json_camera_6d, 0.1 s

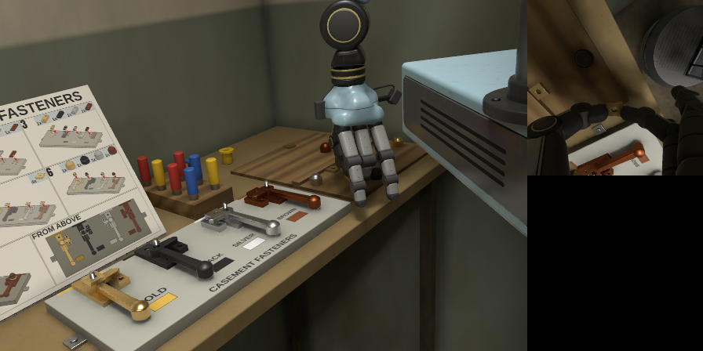R 169 0 954, 11 93 34, 25 31 -92, 16, tips 0 -22 158, 30 95 176, 0 17 161, -30 95 176. Base. Camera 401, -11 -93 -35
{"arm": {"position": [0.169, 0.000, 0.954], "rotation": [0.962, -0.184, 0.200, 0.250, 0.308, -0.918], "gripper": 0.016, "thumb": [0.000, -0.022, 0.158], "index": [0.030, 0.095, 0.176], "middle": [0.000, 0.017, 0.161], "ring": [-0.030, 0.095, 0.176]}, "base": [0.000, 0.000, 0.000]}

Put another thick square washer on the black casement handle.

{"arm": {"position": [0.141, -0.013, 0.932], "rotation": [0.944, -0.211, 0.253, 0.308, 0.294, -0.905], "gripper": 0.002, "thumb": [0.000, -0.015, 0.155], "index": [0.030, 0.094, 0.177], "middle": [0.000, 0.007, 0.156], "ring": [-0.030, 0.095, 0.176]}, "base": [0.000, 0.000, 0.000]}
